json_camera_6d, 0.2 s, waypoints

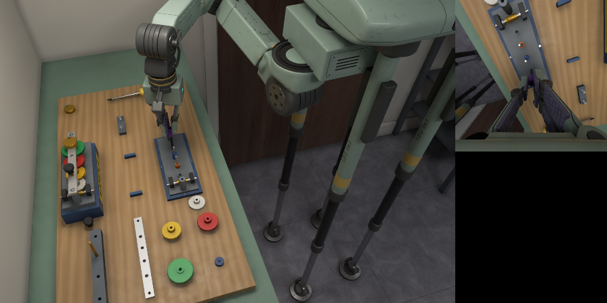R -147 -63 963, 0 67 74, -100 -5 4, 9. Base. Camera 791, 1 -67 -74
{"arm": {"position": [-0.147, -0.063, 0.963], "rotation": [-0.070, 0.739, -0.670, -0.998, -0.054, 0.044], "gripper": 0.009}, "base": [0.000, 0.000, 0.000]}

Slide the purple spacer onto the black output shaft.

{"arm": {"position": [-0.147, -0.061, 0.965], "rotation": [-0.070, 0.738, -0.671, -0.998, -0.055, 0.044], "gripper": 0.000}, "base": [0.000, 0.000, 0.000]}
